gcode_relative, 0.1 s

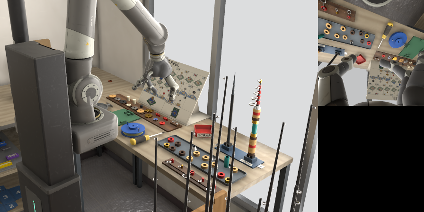R 470 10 269, 22 7 -97, -17 99 3, 64, tips 0 -54 176, 30 125 157, 0 33 161, -30 125 157. Base. Camera -603 -1043 856, 65 65 -39, 71 -70 1

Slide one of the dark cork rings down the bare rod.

G91 G1 X1.2 Y-7.4 Z-10.3 A0.2 B-0.8 C0.8 S49.0
M100 (thumb) 0.0 3.7 -5.9
M100 (middle) 0.0 5.0 -0.2
